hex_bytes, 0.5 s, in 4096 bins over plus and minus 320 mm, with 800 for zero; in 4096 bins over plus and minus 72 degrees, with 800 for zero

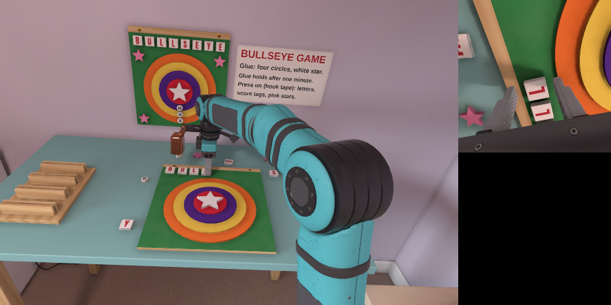R -29 558 818, 0 100 0, 1 0 -100, 52. Camera 600, 4 52 86, 100 -8 0

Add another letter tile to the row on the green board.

B4778D7D580189A843875
